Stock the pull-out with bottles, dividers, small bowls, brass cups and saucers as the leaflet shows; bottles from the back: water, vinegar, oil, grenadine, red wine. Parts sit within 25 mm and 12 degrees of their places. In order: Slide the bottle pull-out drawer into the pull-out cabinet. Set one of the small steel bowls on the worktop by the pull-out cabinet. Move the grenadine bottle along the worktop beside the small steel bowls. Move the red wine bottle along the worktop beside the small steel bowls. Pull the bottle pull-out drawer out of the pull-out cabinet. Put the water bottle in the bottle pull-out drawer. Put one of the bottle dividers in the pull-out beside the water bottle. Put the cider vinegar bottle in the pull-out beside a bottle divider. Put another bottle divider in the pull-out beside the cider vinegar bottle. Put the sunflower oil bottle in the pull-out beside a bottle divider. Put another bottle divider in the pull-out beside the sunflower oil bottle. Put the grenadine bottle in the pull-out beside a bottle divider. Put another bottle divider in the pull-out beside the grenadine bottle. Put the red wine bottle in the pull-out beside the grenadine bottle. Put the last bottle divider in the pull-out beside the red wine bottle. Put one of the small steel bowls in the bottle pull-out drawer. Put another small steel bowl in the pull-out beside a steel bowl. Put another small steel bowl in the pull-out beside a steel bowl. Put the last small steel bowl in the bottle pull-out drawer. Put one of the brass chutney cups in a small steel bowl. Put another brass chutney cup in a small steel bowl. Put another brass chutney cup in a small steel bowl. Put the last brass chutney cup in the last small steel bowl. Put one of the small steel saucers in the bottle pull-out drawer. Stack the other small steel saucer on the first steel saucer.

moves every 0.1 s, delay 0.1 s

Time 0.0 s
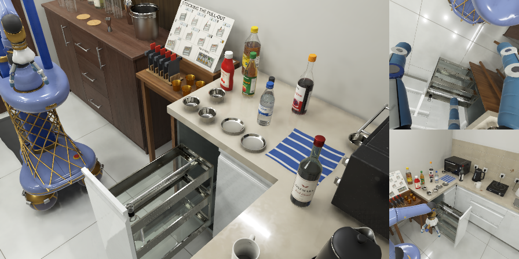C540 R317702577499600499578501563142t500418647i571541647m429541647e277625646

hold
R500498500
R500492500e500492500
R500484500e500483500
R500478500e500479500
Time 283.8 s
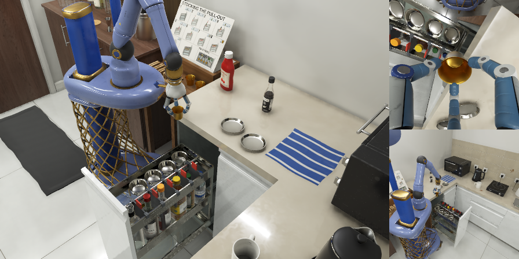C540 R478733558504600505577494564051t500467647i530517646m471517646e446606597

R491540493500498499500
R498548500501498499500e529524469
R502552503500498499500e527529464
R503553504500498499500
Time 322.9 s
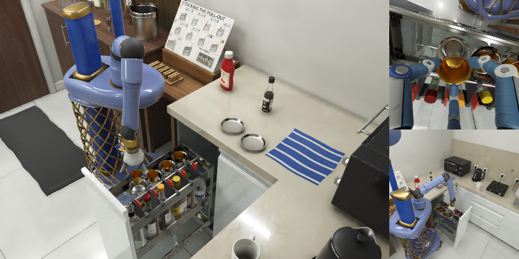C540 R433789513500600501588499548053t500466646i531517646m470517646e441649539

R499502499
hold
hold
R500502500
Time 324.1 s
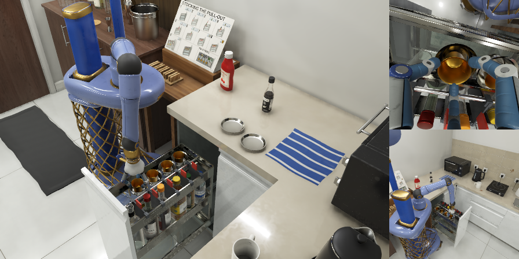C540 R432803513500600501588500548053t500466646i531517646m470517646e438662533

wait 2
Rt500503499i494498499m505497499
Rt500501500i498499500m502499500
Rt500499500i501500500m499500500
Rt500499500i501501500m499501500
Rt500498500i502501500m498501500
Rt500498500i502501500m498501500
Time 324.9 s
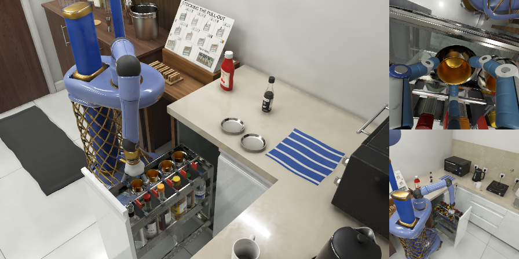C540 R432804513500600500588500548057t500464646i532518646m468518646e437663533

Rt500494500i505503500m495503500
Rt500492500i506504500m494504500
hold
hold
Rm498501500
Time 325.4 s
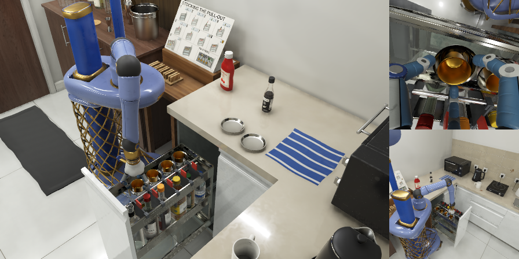C540 R432804513500600500588500548071t500456646i538522646m463522646e437663533

Rm498501500
hold
Rm498501500
Rm498502500
R500499499m497502500
R500495499
R500490500
R500480500m500499500
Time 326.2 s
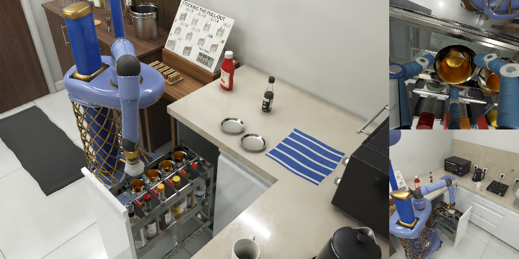C540 R432803513500600500588500548074t500456646i539522646m460523646e437662533

R500469500500499500500t500503500i498499500m502498500
R500459500t500508500i493496500m507496500e510465517
R500453500501498500500t500512500i490494500m510494500e513462522
R503450501501497500500t500512500i490494500m510494500e513461526
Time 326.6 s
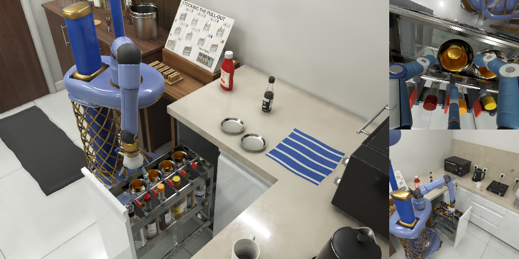C540 R432790513500600500587500548068t500459646i537521646m462522646e439651538

R507450502500496500500t500512500i490494500m510494500e514462530
R515453505500496500500t500511500i490495500m510494500
R523456509501497501500t500505500i495497500m510495500
R530460512501497501500t500503500i496498500m505498500
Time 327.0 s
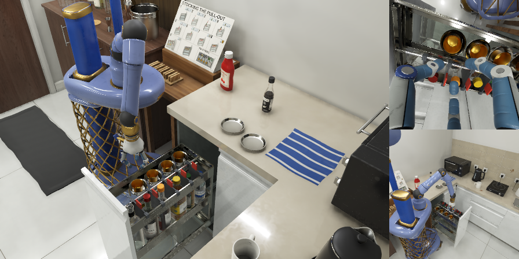C540 R436769514501600499585500553039t500475646i524514646m474514647e444634550

R536462513501497500500i499500500m501500500
R538464514501497500500t500505499i494497498m504497498
R539465515t500501500i498499500m502499500
R540468516500498501500t500503499i496498499m505497499
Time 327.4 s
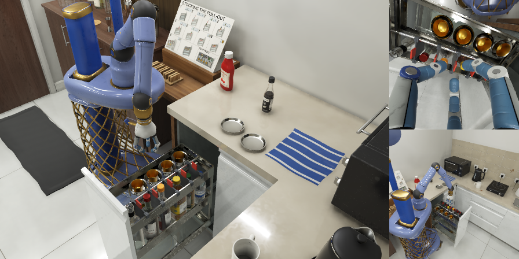C540 R450752520501600500583500556029t500478646i520512646m480512646e452623567

R542472517499497502500t500498501i501500501m500500501
R545477518498496503500e518494535
R547482520497496504500e520498534
R549486522497497504500e519501532
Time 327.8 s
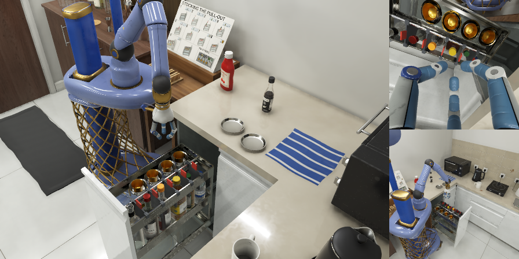C540 R469739527498600498580503560026t500479647i518511646m482510646e458617583

R549487522497497504500e519504529
R549488522497497504500e519506527
R549490522497497503500e519509525
R550494521497497503500
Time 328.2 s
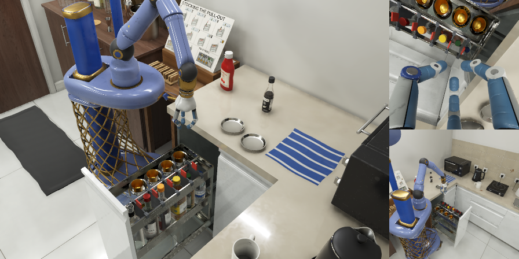C540 R493733537491599492576512563027t500478647i519511646m482511647e469620599

R550497520498497503500
R550499519499498502500
R551502518499499501500
R551503518498499501500
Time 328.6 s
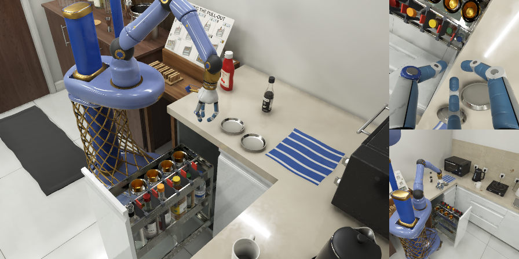C540 R512731544487598489574517565027t500478647i519511646m482511647e476625604

R551503518498498501500
R551503518499498501500
R549504517499499501500
R543507515499499501500
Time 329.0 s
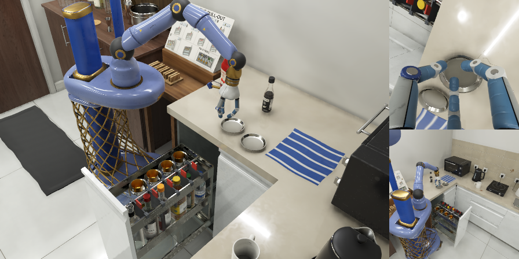C540 R535732552484598486572521566027t500478647i519511646m482511647e486638606

R535510512
R523511508499499500500
R513510504
R506505501
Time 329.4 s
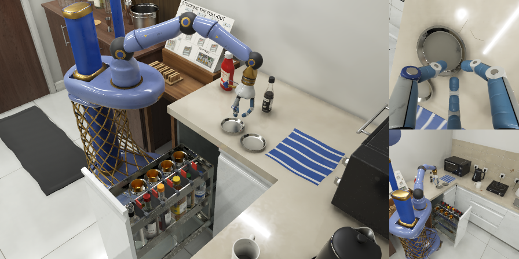C540 R551736557482597483570524567027t500478647i519511646m482511647e494653605

R501502500
Re501500503
hold
hold
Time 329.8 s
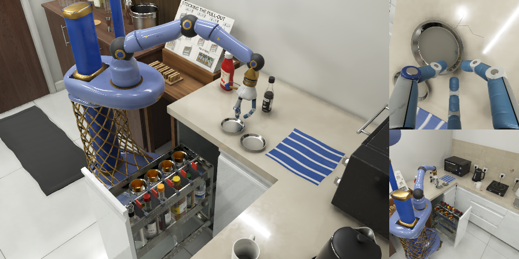C540 R552737558483597484571524567027t500478647i519511646m482511647e495653605

R500506500
R501514501t500504500i498499500m502499500
R501519501t500506500i496498500m504497500
R501519501t500506500i496498500m504497500
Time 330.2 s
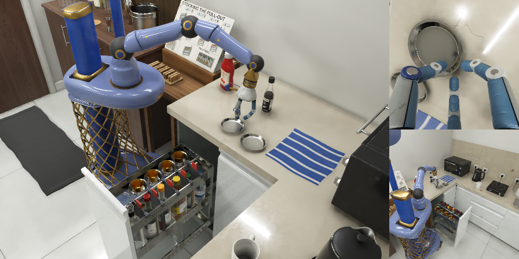C540 R552740558483597484571524567026t500479647i519511646m482511647e495655605

R500512501t500506500i496498500m505497500
Rt500506500i496498500m505498500
Rt500506499i496499500m504499500
Ri496498500m505498500
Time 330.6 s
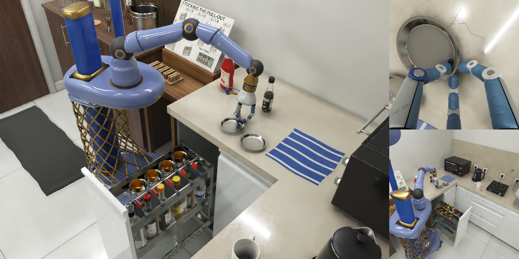C540 R553745558483597484571524567013t500487647i514507646m487506646e496657605

Rt500500499i496498500m500501500
Ri496498500
Rt500503499i498499499m504499499
Rt500509496i494496496m510495495
Rt500514493i488493492m516492491
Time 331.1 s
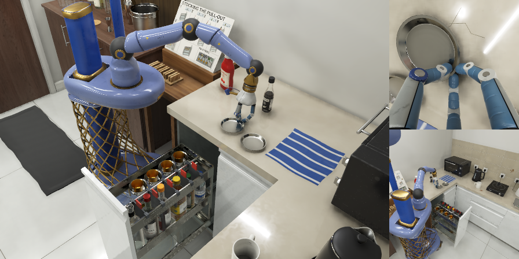C540 R553745558483597483571524567007t500488647i510505646m489506646e496657605

R499498500t500514493i487492492m515491491
R500493500i490491493m513490492
R500486500
R500480500i492491493m511489491
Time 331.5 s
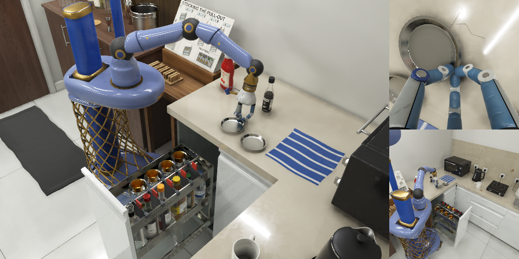C540 R553744558483597483571524567002t500491646i506506644m493506645e496657605

R500476500
R500475500
R500479500i493492495m510490493
R500484500
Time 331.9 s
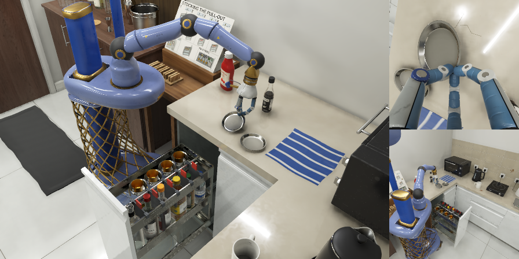C540 R552734558483597483571524567000t500490646i506504644m493504644e494652605

R500491500i490494493m512493492
Rm512493492
hold
hold
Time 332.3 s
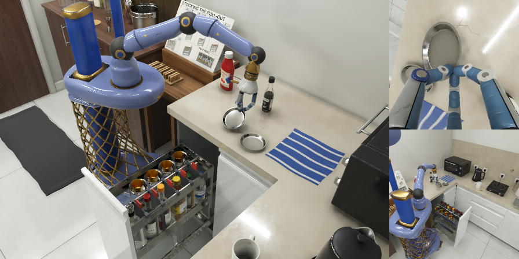C540 R553730558483597484571524567000t500490646i505504644m494504644e493650605

R494499498
R488497495
R478494491e491482507
R467493488
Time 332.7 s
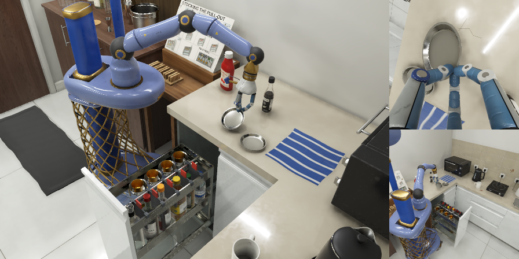C540 R549729557483597484571524567000t500490646i505504644m494505644e491645607

R458493485
R453494482
R451500482501500500500
R451507482
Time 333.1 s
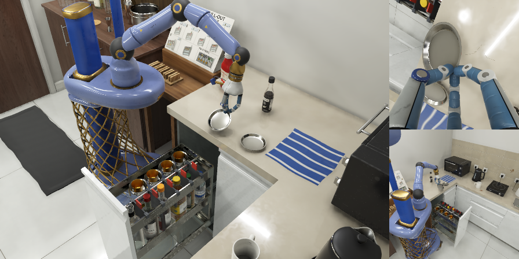C540 R533727551483597484571523567000t500490646i505504644m494505644e484635608

R452514483501501499500
R453519483502501499500e489488490
R454522483502500499500
R454522483502500498500
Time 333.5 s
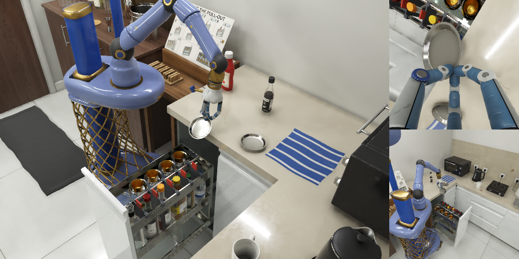C540 R511733544486598487571520567000t500490646i505504644m494505644e477627604

R454522482502500498500
R454523481501500499500
R456524481501500499500
R456524480501500499500
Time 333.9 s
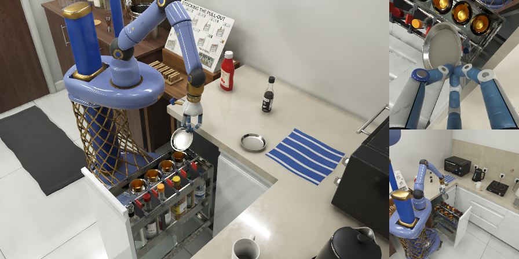C540 R491744536488599489572516568000t500490646i505504644m494504644e473624594

R456525479501500499500
R457525479501500498500e488508463
R457525479502500498500
R457525478
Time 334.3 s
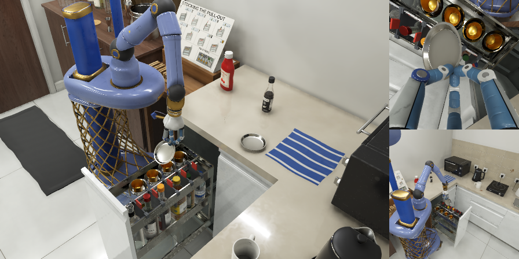C540 R472755528491599491572513568000t500490646i505504643m494505644e468626578

R457526478501501499500
R457526479501501498500
R457526479501500498500
R458525479
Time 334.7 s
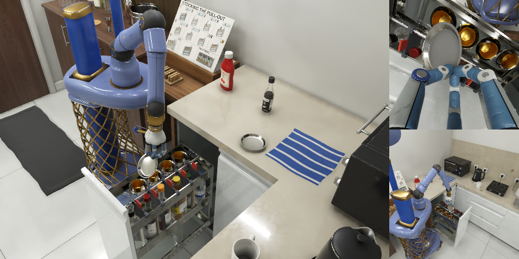C540 R450769517493600494573509568000t500490646i505504643m494505644e454635555

R458525479501500499500
R458525479501500498500
R462525481
R469524485500500499500
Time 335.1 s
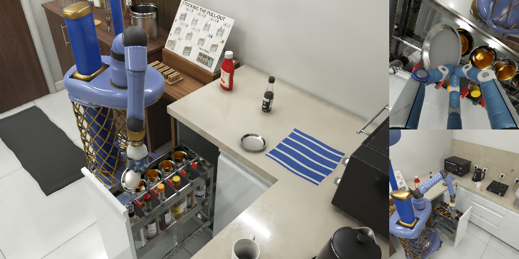C540 R434779509495600496572507569000t500490646i505504643m494504644e442642543

R478520490500500499500
R486514493
R494507497
R499502499500500500500
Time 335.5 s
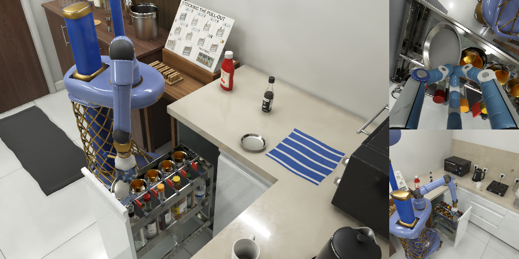C540 R423788504496600497572505569000t500490646i505504643m494504644e431650536

hold
hold
R500504500
R501510500
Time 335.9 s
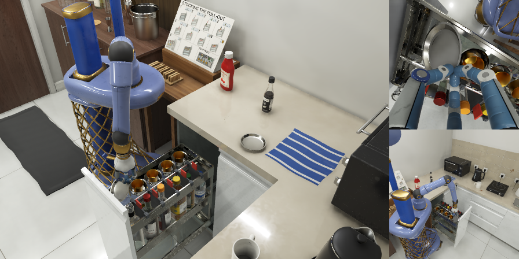C540 R423789504496600497572505569000t500490646i505504643m494504644e431651535

R501518499
R501524499
R501528499
R501528499
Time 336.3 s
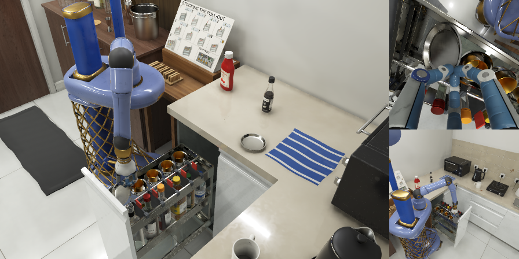C540 R424796504496600497572505569000t500490646i505504643m494505644e431657533

R501524499e502523494
R501520500e502519496
R501519501i490492493e499518496
R500517501t500511494e498515497
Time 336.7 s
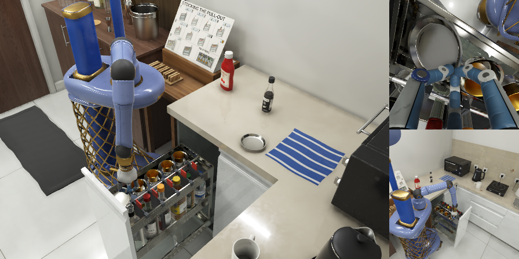C540 R424807504496600497572505569001t500491646i505506644m494506645e432667530

R500515500
R500512501
R500507501t500509495i490488491
hold
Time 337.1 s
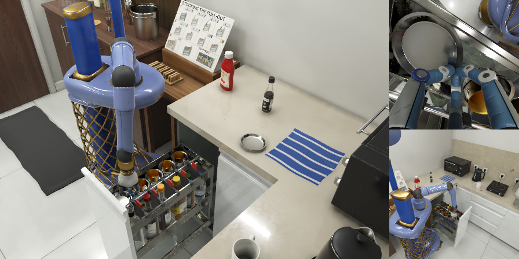C540 R424813504496600496572506569002t500492645i506508645m494508646e432673529

hold
R500501499
Rt500507497i492492494m509492494
Rt500503499i497497498m503497498
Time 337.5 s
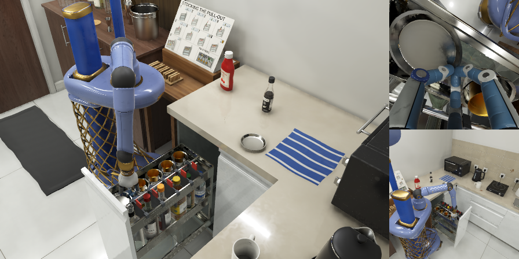C540 R424814504496600497572505569001t500491645i505506644m494507645e432674529

Rt500499500i501500500m500501500
R500501500i501501500m499501500
Rt500498500i501500500m498501500
Rt500498500i501500500
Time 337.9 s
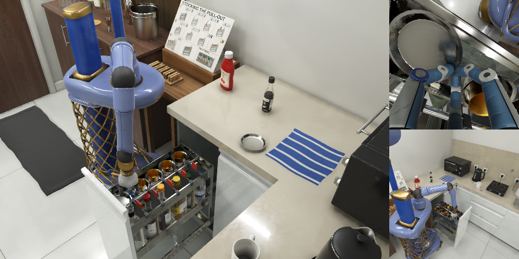C540 R424814504496600497572505569005t500490645i507508645m493508646e432674529

hold
Ri501500500
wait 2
R499495500i501500500
R499489500
